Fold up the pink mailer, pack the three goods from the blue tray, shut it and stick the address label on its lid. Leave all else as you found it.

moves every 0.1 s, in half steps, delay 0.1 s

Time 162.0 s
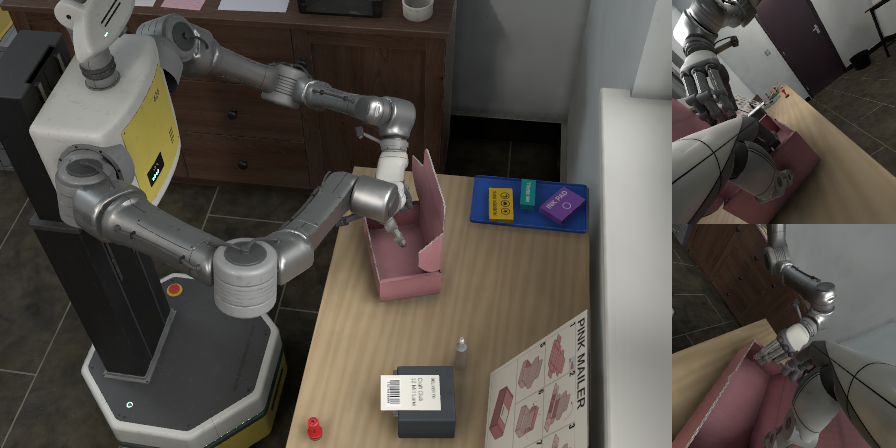C549 R514843541529596499501501600079t511503634i524599635m507599635r489599632e448767452 L508872574499596473514527595004t518453631i524427634m507438638r489453560e448846663

R490498490500504498500 L500504498499498504500t503477488
R484494483501508496500 L498508498499498506500t503477488
R492494492501504496500 L498508500499498506500t503477488
R503498505502496500500 L498508500t503476488
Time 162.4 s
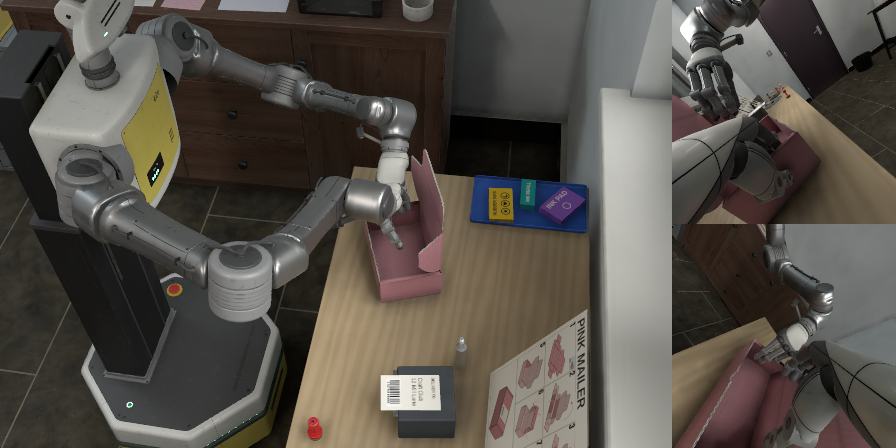C549 R513843538531595498504500600080t511503634i524599635m507599635r489599632e446767449 L508872574498596472513528595004t518453631i524427634m507438638r489453560e448846663

R502500500500502500500 Lt503476488
R489500478500516500500e486490485 Lt503476488
R483500461500522500500 Lt503476488
R486500456500518500500 Lt503476488
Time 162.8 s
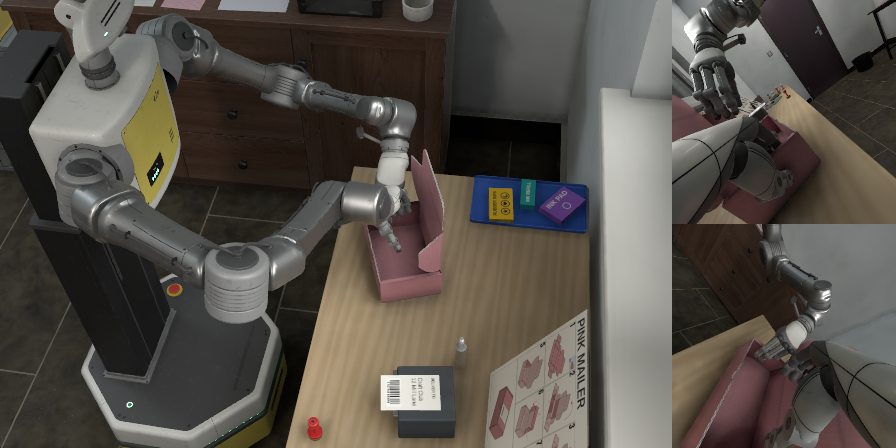C549 R512843535531595496512500599080t511503634i524599635m507599635r489599632e443766447 L508873574498596472513528595004t518453631i524427634m507438638r489453560e448846663

R494502454500510500500 Lt503476488
R500500455 Lt503476488
R503498469 Lt503476488
Lt503476488
